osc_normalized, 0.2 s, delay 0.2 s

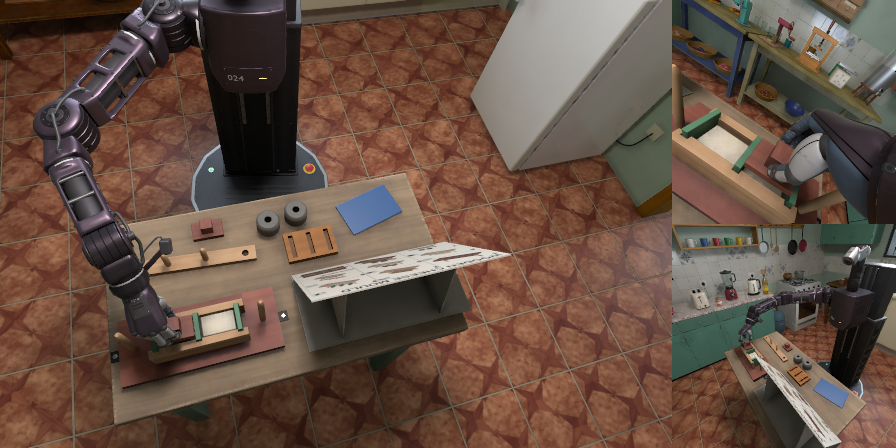R 670 -148 115, 2 24 -97, 97 23 8, 23, tips 12 21 105, 17 57 106, 2 57 107, -8 34 55, -18 33 50. Base. Camera 904 51 986, -45 13 -88, 9 99 11

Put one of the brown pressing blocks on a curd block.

[-0.008, -0.004, -0.025, 0.000, 0.000, 0.000, 0.80, 0.000, 0.000, 0.000, 0.000, 0.000, 0.000, 0.000, 0.000, 0.000, 0.000, 0.000, 0.000, 0.000, 0.000, 0.000, 0.000, 0.000, 0.000]
